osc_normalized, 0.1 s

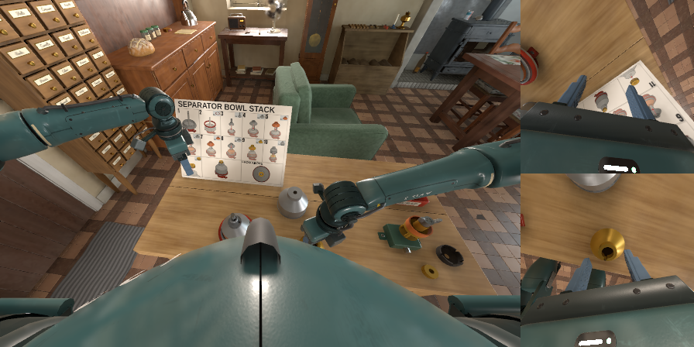R 278 -159 75, 0 0 -100, 37 -93 0, 59. L 498 247 152, 0 0 -100, 85 53 0, 72. Base. Head 0 50. Camera 106 0 570, 64 0 -77, 0 -100 0

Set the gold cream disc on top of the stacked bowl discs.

[-0.002, -0.001, -0.067, 0.000, 0.000, 0.000, -0.08, 0.000, 0.000, 0.000, 0.000, 0.000, 0.000, -0.31, 0.000, 0.000, 0.000, 0.000, 0.000]
